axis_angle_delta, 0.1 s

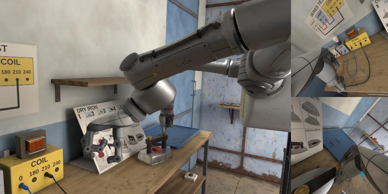R 476 -27 121, 0 0 -100, 17 -98 0, 8, tips 17 34 122, 18 68 123, 7 48 73, -11 45 64. L 455 552 210, 13 11 -99, -94 -29 -16, 19, tips 16 -26 122, 17 -75 123, 6 -47 80, -11 -43 71. Base. Camera 138 998 448, 40 -91 -13, -91 -40 3

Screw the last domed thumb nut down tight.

right position: 0.0 0.1 0.0; rotation: 0.00 0.01 1.00 12.3; gripper: 0.9; thumb: 0.0 -0.1 0.0; index: 0.1 0.0 0.0; middle: 0.0 0.0 -0.1; ring: 0.0 0.0 0.0
left position: 0.0 0.0 0.0; gripper: 1.9; thumb: -0.1 0.0 0.0; index: -0.1 0.0 0.0; middle: 0.0 0.0 0.0; ring: 0.0 0.0 0.0
base: 0.0 0.0 0.0
